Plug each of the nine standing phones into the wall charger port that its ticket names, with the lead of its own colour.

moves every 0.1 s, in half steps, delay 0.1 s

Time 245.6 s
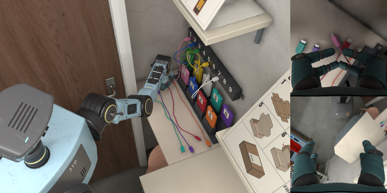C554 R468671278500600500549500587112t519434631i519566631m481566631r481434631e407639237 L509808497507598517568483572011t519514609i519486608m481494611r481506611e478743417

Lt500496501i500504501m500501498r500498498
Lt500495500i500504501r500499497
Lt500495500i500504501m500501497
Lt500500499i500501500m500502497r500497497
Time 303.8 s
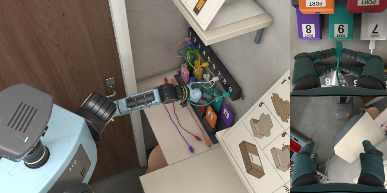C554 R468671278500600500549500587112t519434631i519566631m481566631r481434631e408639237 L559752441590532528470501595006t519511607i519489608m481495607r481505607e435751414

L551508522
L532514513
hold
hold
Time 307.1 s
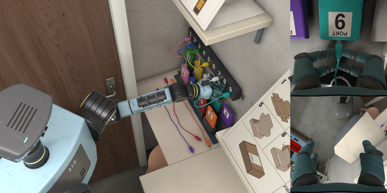C554 R468671278500600500549500587112t519434631i519566631m481566631r481434631e408639237 L570754445592526530469502595006t519511607i519489608m481495607r481505607e445752414

L500522503
L502524504
L502524504
hold
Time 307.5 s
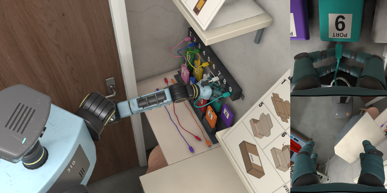C554 R467671278500600500549500587112t519434631i519566631m481566631r481434631e408639237 L569754445592526530469502595006t518511607i519489608m481495607r481505607e445752414

hold
hold
hold
L504522505
L504524505
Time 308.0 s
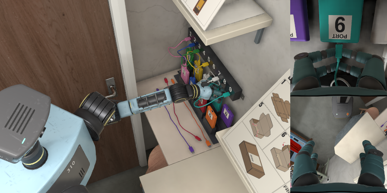C554 R467671278500600500549500587112t519434631i519566631m481566631r481434631e408639237 L570755445592526530469502595006t518511607i519489608m481495607r481505607e445752414

L504526505
hold
hold
hold
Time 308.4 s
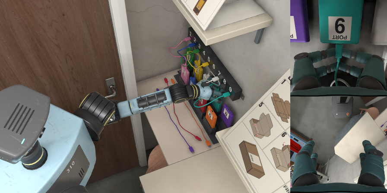C554 R467671277500600500549500587112t519434631i519566631m481566631r481434631e408639237 L570756445592526530469502595006t518511607i519489608m481495607r481505607e446752414

L502520504
hold
hold
L499508502t500491495i500516488m500512490r500488490
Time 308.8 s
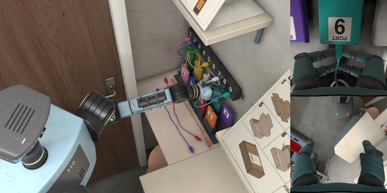C554 R467671278500600500549500587112t519434631i519566631m481566631r481434631e408639237 L570756446592526530469502595006t518511607i519489608m481495607r481505607e446752414

L496496499t500503504i500502501m500497503r500502503
L496494499t500516510i500482510m500477511r500524512
Lt500523510i500473511m500468512r500531512
L496494499t500523508i500472509m500472509r500528509
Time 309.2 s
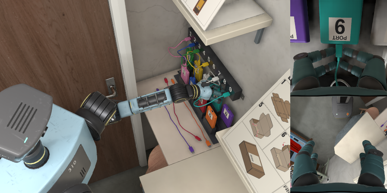C554 R468671278500600500549500587112t519434631i519566631m481566631r481434631e408639237 L569755445592527530469502595022t519521614i519482614m481486613r481512612e445752414

L496494499t500513504i500484504m500477506r500527507e497502493
L488498499i500494501m500483503r500524505e490502493
L478504496m500494501r500521503
L472518497m500501499r500516501
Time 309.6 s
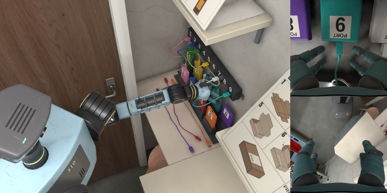C554 R467671278500600500549500587112t519434631i519566631m481566631r481434631e408639237 L567755445592526530468502595060t519538620i519462620m481459621r481539620e444753413

L468530499m500503499r500504500
L460546504r500497499
L454556506r500495499
L441570507i500502499r500496499
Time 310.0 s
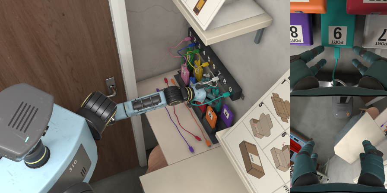C554 R468671278500600500549500587112t519434631i519566631m481566631r481434631e408639237 L564758445592525530469503595063t519538620i519459621m481461620r481542621e439753411

L428578508
L449540506
L468518504
L486504500
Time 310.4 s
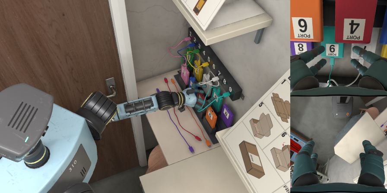C554 R468671279500600499549501587112t519434631i519566631m481566631r481434631e408639237 L554768446592526530468503595060t519538620i519462620m481462620r481539620e430752409

hold
hold
hold
hold
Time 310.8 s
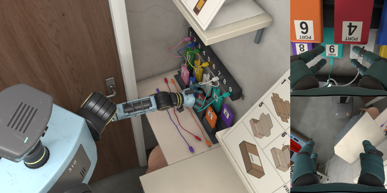C554 R468671278500600500549500587112t519434631i519566631m481566631r481434631e408639237 L553769446592526530469502595060t519538620i519462620m481462620r481539620e429751409

hold
L497500500
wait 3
L464508489
L436516479
L436516479
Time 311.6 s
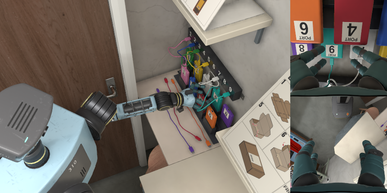C554 R468671278500600500549500587112t519434631i519566631m481566631r481434631e408639237 L553769446592526530469502595060t519538620i519462620m481462620r481539620e428751409

L458510487
L482502494
hold
hold
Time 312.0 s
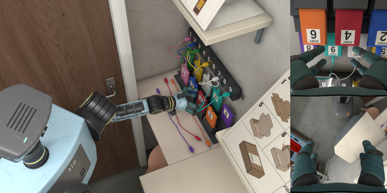C554 R467671278500600500549500587112t519434631i519566631m481566631r481434631e408639237 L545771443592526530469502595060t519538620i519462620m481462620r481539620e421750405

hold
L481502492487500501500t500492494i500509493m500510493r500490493
L466508483472500505500t500487490i500513490m500513490r500487490
L448524470449502513500t500489491i500511491m500512491r500488491
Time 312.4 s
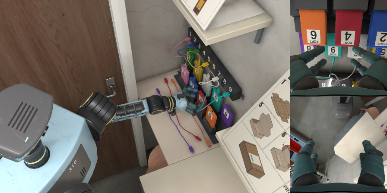C554 R468671278500600500549501587112t519434631i519566631m481566631r481434631e408639237 L544771443592527529469504595056t519536619i519464619m481464619r481537619e421749405

L439544459430504519500t500491494i500509494m500509494r500491493e449438550
L437562447414502527500t500492497i500508497m500508497r500492496e458428566
L440576440407500534500t500499499i500503499m500502499r500498499e475428573
L448584436404492544500t500493496i500511494m500511494r500490494e495454555
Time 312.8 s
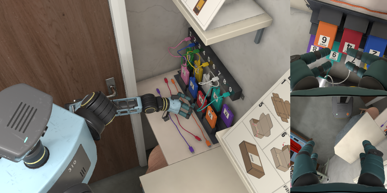C554 R468671278500600500549500587112t519434631i519566631m481566631r481434631e408639237 L535779436588545514467537587027t519521609i519478609m481478609r481522609e412739414

L456584431408486552500t500497499i500504498m500504498r500496498e514492525
L467576430415474560500t500493497i500509495m500509495r500491495e531526498
L476568426425464564500t500501502i500497503m500498503r500502503
L488556427437452568500m500497503r500503503
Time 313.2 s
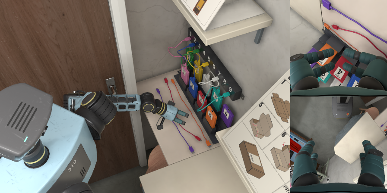C554 R468671278500600500549500587112t519434631i519566631m481566631r481434631e408639237 L528792426574567495450561562016t519517607i519485606m481484606r481516606e413738417

L496544433449440572500
L506530440463428569500e591552494
L512520445475420569500e605550491
L519508452488414565500e616548482
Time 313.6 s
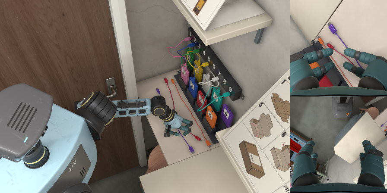C554 R468671278500600500549500587112t519434631i519566631m481566631r481434631e408639237 L526800415548587488416549522021t519519609i519481609m481482609r481519609e424747414

L525502459496414561500
L528504468504420560500
L529512474506432556500
L519520484507454542500
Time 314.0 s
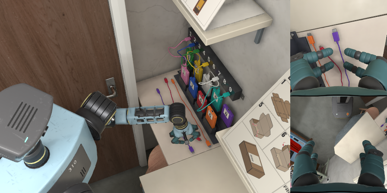C554 R468671278500600500549500587112t519434631i519566631m481566631r481434631e408639237 L530803407513599500405513472022t519519609i519481609m481482609r481519609e449755409

L509526491
L500520497
hold
hold
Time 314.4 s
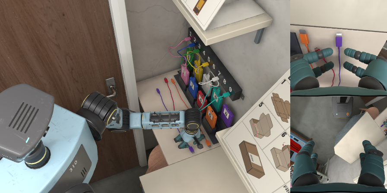C554 R468671278500600500549501587112t519434631i519566631m481566631r481434631e407639237 L531807406499600503409500458022t519519609i519481609m481482609r481519609e455755407

L498500499
hold
hold
hold
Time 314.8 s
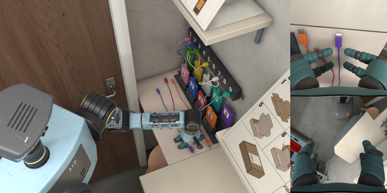C554 R468671278500600500549500587112t519434631i519566631m481566631r481434631e408639237 L531807406499600503409500458022t519519609i519481609m481482609r481519609e456756407

hold
L496510499500498500500
L496520499
L497528498
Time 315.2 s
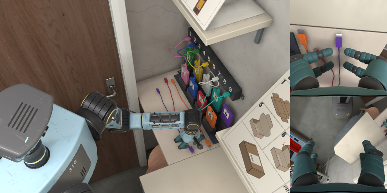C554 R468671278500600500549500587112t519434631i519566631m481566631r481434631e408639237 L531808406499600503409500458022t519519609i519481609m481482609r481519609e455756407

L498530499498500499500
L498526499493500495500
L498522499489500495500
L497518500
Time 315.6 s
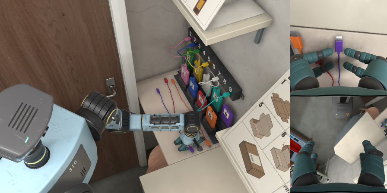C554 R468671278500600500549500587112t519434631i519566631m481566631r481434631e408639237 L531813406499600501409500458022t519519609i519481609m481482609r481519609e455756406

L497518500
L497512500497500498500
hold
Lt500495500i500505500m500504501r500496501
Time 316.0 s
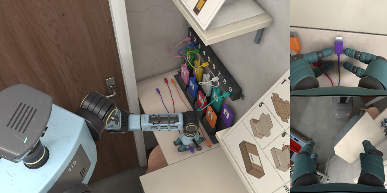C554 R467671278500600500549500587112t519434631i519566631m481566631r481434631e408639237 L531814405501600498409500458021t519519609i519481609m481482608r481519608e455756406

hold
Lt500495500i500505500m500504501r500496501
Lt500496500i500505500m500504501r500496501
Lt500501500i500499500m500504501r500496501
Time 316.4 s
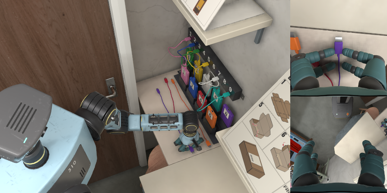C554 R468671278500600500549500587112t519434631i519566631m481566631r481434631e408639237 L531814405502600498409500458013t519514609i519485609m481486608r481514608e454756405

Lm500504501r500496501
Lm500504501r500496501
Lt500501501m500504502r500497502
Lm500503502r500497502
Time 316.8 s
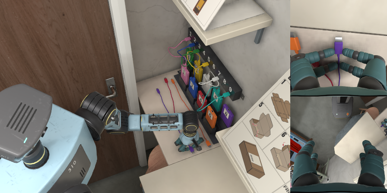C554 R468671278500600500549500587112t519434631i519566631m481566631r481434631e408639237 L531815405502600498409500458014t519514608i519485608m481491607r481509607e454756405

Lm500503502r500497502
Lm500504502r500497502
Lm500504501r500496501
Lm500504501
Lm500504500
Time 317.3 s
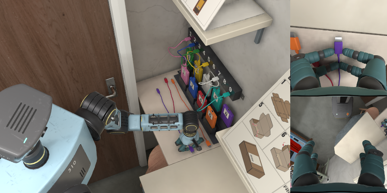C554 R467671278500600500549500587112t519434631i519566631m481566631r481434631e408639237 L531814405501600498409500458015t519515609i519484609m481494609r481507608e454756405

Lm500505500r500495500
Lr500500501
Lt500497498i500504498m500504497r500496497
Lt500492494i500512492m500511491r500489491
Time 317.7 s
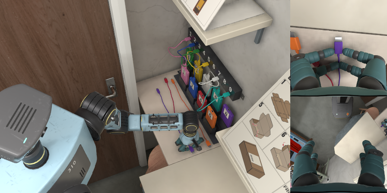C554 R467671278500600500549500587112t519434631i519566631m481566631r481434631e408639237 L531814405501600498409501458015t519515609i519484609m481494609r481507609e454756406

Lt500488491i500518486m500516485r500483485
Lt500488490i500518485m500518483r500482483
Lt500489492i500517486r500482484
hold
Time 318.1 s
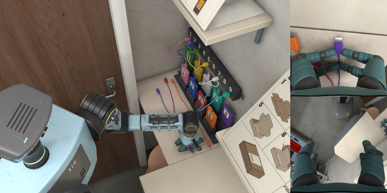C554 R468671278500600500549500587112t519434631i519566631m481566631r481434631e408639237 L531815405501600498409500458009t519512607i519487607m481495608r481507608e454756405

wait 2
L497504500
L497500500
L497492500
L497482500
L497468500
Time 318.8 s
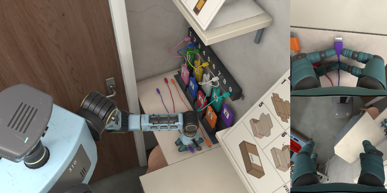C554 R468671278500600500549500587112t519434631i519566631m481566631r481434631e408639237 L531814405501600498409500458009t519512607i519487607m481495608r481506608e454756406

L498452499
L498454499
L498468499
L497484500
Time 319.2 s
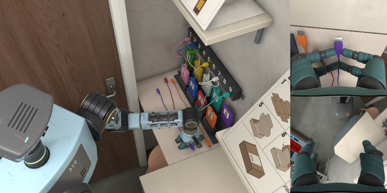C554 R468671278500600500549500587112t519434631i519566631m481566631r481434631e408639237 L531808405502600497409500458009t519512607i519487607m481495608r481506608e454756406

hold
hold
hold
L493480500500496497500
L484462498498492496500
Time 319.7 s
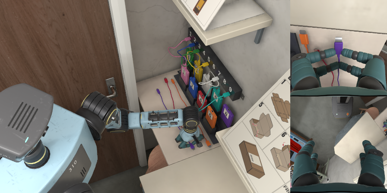C554 R468671278500600500549500587112t519434631i519566631m481566631r481434631e408639237 L531807406501600497409500458009t519512607i519487607m481495608r481506608e454756407

L467436501493484493500
L449416506487478488500
L432396515478468482500
L421386525474458479500e412498486
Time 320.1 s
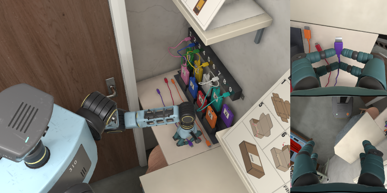C554 R468671278500600500549501587112t519434631i519566631m481566631r481434631e408639237 L528798406505600494413502451009t519512607i519487607m481495608r481506608e449756406

L419378531469448478500e410486499
L426372535466440478500e414474517
L444364536470434481500e431468534
L464358536473428483500e455464549
